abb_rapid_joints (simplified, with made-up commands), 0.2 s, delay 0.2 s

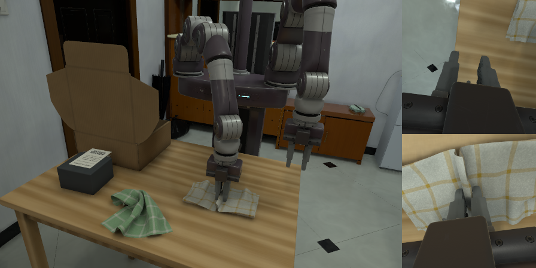R joints -36 64 19 64 0 34 33, 452 94 14, -1 -1 -100, 6 -100 1, 12. L joints 16 24 29 108 0 20 -17, 383 285 135, 0 0 -100, -1 -100 0, 30. Torso joints 743. Base. Camera 1106 253 510, -86 -31 -41, -35 93 4
T_ROB_R: MoveAbsJ [-35.8,63.6,18.9,63.5,-0.2,34.4,32.8], v10, fine, tool0;
T_ROB_R: g_MoveTo 12.0;
T_ROB_L: MoveAbsJ [16.4,23.7,28.5,108.0,0.1,19.7,-17.1], v10, fine, tool0;
T_ROB_L: g_MoveTo 30.0;
Set_torso [743.3];
Set_base [0.0,0.0,0.0];

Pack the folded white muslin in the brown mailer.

T_ROB_R: MoveAbsJ [-35.9,62.7,19.2,64.3,-0.2,34.3,32.9], v20, fine, tool0;
T_ROB_R: g_MoveTo 6.0;
Set_base [-0.1,-0.1,0.0];
